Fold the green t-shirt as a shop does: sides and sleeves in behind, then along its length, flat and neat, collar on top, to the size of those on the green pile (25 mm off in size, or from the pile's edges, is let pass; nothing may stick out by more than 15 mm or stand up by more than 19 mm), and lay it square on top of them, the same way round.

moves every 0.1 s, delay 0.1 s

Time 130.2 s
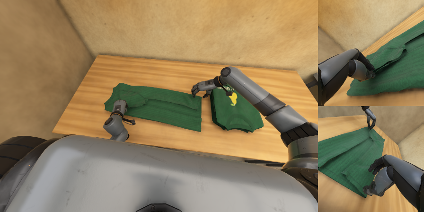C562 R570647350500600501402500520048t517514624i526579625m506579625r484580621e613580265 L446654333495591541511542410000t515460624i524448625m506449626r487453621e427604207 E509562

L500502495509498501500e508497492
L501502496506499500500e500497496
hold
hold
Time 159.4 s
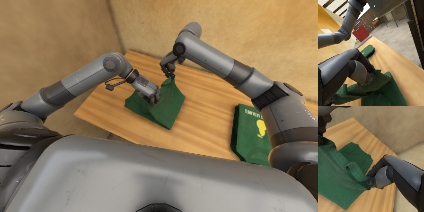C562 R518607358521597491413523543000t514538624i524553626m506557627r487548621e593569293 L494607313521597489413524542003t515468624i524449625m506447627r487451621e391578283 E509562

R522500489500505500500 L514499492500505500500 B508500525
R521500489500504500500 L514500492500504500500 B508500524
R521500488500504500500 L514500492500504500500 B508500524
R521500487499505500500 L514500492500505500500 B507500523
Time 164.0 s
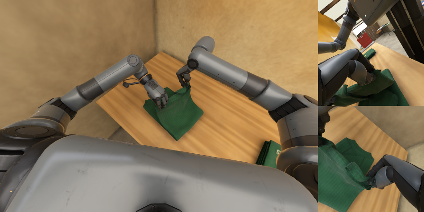C562 R539619350529591471436541565000t513538624i524552625m506557627r487548621e604571284 L502619315529591471436541565003t515468624i524449625m506447627r487451621e407588293 E509562

R488513512498500497500 L488513512498500498500
R488514512498500497500 L488514512498500498500
R488514512498500497500 L488515512498500498500
R489515512498500498500 L488515512498501498500
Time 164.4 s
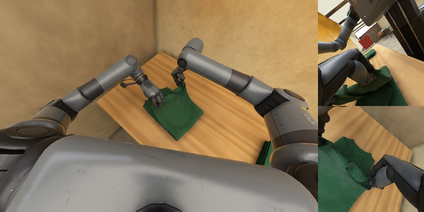C562 R534625355533589467438546563000t513539624i524552625m506557627r487548621e596572290 L497625320532589468437546563003t515467624i524449625m506447627r487451621e407590292 E509562

R489516512498500498500 L488516512498501498500
R489517511498500497500 L489517511497500498500
R489517511498500497500 L489517511497500498500
R489518511498500498500 L489518511498500498500
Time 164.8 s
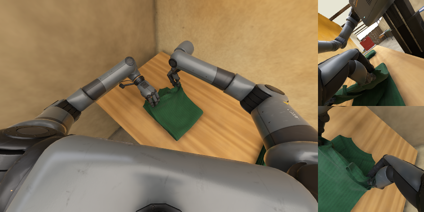C562 R529632361536586464440551561000t513539624i524552625m506558627r487548621e586573295 L492632325535586464439550562003t515467624i524449625m506447627r487451621e409591292 E509562

R489519511498500498500 L489519511498500498500
R491517510498500497500 L490518510498500498500
R495511506 L494510506
L498503501
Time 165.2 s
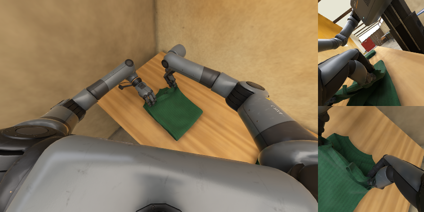C562 R525640365539583460442556559000t513539623i524552625m506558627r487548621e574574299 L488640330538584461441554560003t515467624i524449625m506447627r487451621e413593293 E509562

hold
R500499499
hold
hold
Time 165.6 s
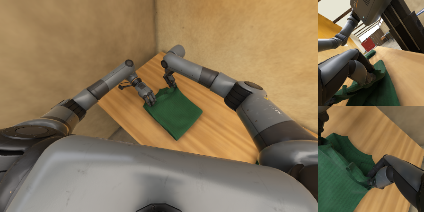C562 R524640365539583461442556560000t513539623i524552625m506558627r487548621e573574300 L488640330537584461441554560003t515467624i524449625m506447627r487451621e413593294 E509562

L499500500500500499500
hold
hold
hold
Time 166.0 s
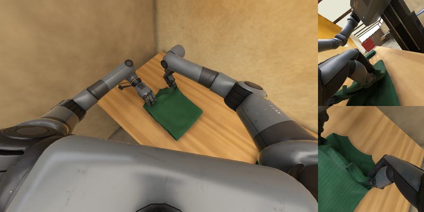C562 R524640365539583461442556560000t513539623i524552625m506558627r487548621e573574299 L488640330538584461441554560003t515467624i524449625m506447627r487451621e413593293 E509562

hold
hold
hold
hold
hold
hold
hold
L500500500
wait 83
R500502500 L500502500
R500509500e500507501 L500509500e499506502
R500517500e501515501 L500517500e499515502
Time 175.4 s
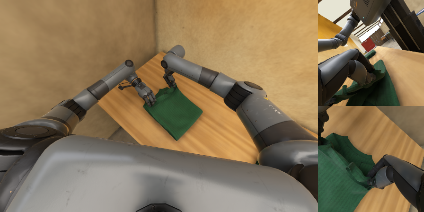C562 R524640365539583461442556560000t513539623i524552625m506558627r487548621e573574300 L488640330538584461441554560003t515467624i524449625m506447627r487451621e413593294 E509562

R501522500e500521500 L500522500e500521501
R500522500e499521500 L500522500e501521500
R500519500e500519500 L500519500e500520500
R500512500e501515501 L500512500e499516500
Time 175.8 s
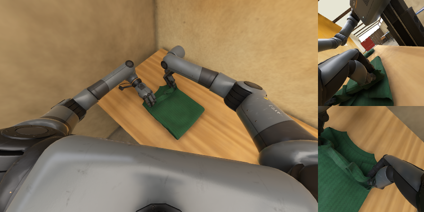C562 R524641365539583460442556560000t513539623i524552625m506558627r487548621e573573299 L488641330538584461441554560003t515467624i524449625m506447627r487451621e413592294 E509562

hold
hold
L500500499
hold
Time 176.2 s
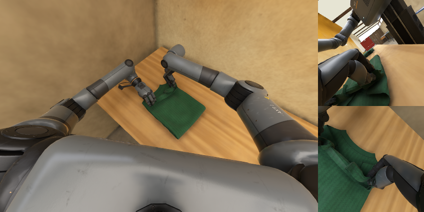C562 R524640365539583461442556560000t513539623i524552625m506558627r487548621e573573300 L488640330538584461441554560003t515467624i524449625m506447627r487451621e413592294 E509562

hold
hold
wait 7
Re502494503
R500500499e504482508
